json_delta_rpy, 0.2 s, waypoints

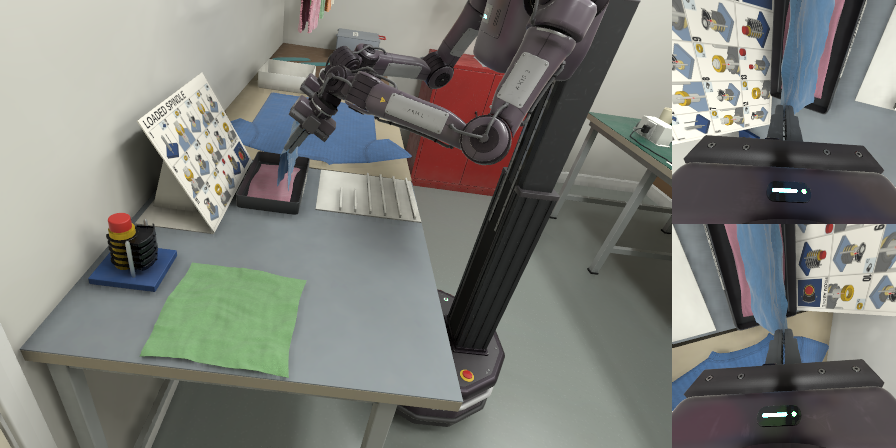R 581 -116 176, 54 1 -84, 84 0 54, 2. L 583 105 176, 53 0 -85, -85 0 -53, 2. Base. Camera 489 1098 606, -4 -84 -55, -99 -3 12

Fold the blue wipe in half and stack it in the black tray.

{"right": {"position": {"x": -0.3, "y": 1.2, "z": 0.3}, "rotation": {"roll": -0.2, "pitch": 0.0, "yaw": -0.1}, "grip": 0.05}, "left": {"position": {"x": -0.4, "y": 2.7, "z": -0.2}, "rotation": {"roll": 0.0, "pitch": 0.0, "yaw": 0.1}, "grip": 0.00}, "base": {"forward": -0.2, "left": 0.7, "turn_left": 0.0}}
